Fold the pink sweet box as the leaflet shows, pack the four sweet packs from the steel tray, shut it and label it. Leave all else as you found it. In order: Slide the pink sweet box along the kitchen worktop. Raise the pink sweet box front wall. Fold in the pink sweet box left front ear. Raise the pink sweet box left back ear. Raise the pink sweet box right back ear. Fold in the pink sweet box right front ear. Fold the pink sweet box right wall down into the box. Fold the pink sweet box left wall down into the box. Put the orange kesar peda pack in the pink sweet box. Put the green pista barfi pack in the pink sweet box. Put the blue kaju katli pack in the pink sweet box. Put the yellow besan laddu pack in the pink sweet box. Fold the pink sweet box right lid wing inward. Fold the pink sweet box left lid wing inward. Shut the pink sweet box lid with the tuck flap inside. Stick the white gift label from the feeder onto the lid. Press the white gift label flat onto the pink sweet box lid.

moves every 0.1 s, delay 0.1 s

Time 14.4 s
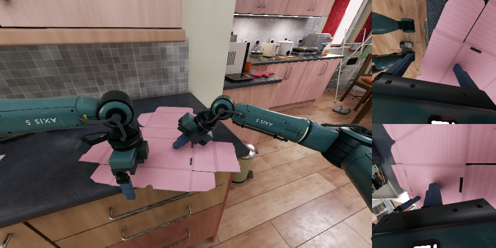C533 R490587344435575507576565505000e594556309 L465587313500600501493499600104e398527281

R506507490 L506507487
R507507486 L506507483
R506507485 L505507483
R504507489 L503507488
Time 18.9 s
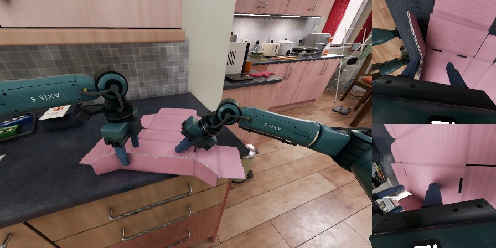C533 R493588339434575507575566505000e598556307 L453579325500600501510499600066e396525279

L460503498
L467502506499502500500
L477501511499503500500
L493501519499507500500
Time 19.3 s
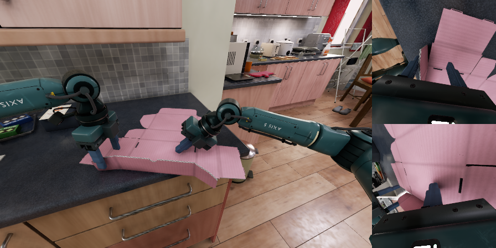C533 R493588340434575507575566505000e598556307 L441580327500600500512500599066e389527273

L507500527500512500500
L522499530500516500500
L531498527500518500500
L539499516500519500500e532495522
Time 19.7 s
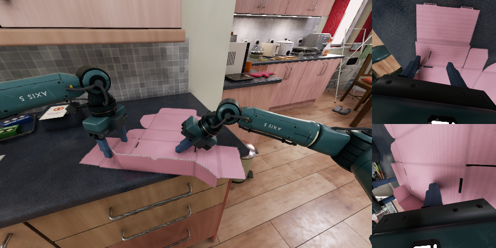C533 R493588339434575507575566505000e598556307 L450579339500600499536500593066e398528282

L542500504501519500500
L538501493501516500500
L532502486500514500500
L523503485500511500500
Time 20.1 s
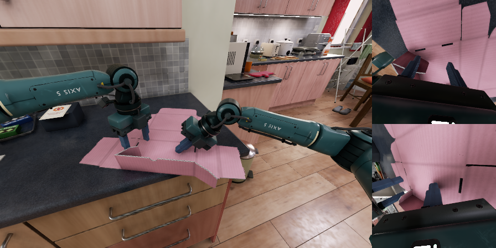C533 R493588339434575507575566505000e598556307 L465579335499600500557500582066e407526287

L516502488500508499500
L508502497499506499500
L502501507499507500500
L498501518500511500500
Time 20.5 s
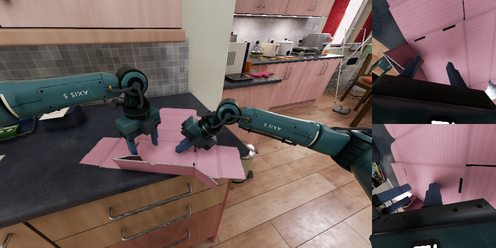C533 R493588339434575507575566505000e598556307 L468579335500600500566500575066e409526288

L495501525500515500490
L490502527500517500500
L486502526500518500500
L481502524500518499500
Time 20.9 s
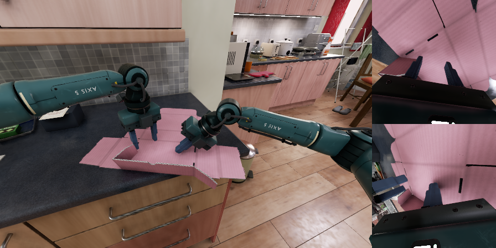C533 R493588339434575507575566505000e598556307 L464580344500600500581500559056e413528290

L478502522500518499500
L475502522500518500500
L475502521500518500500
L475502521500519500500
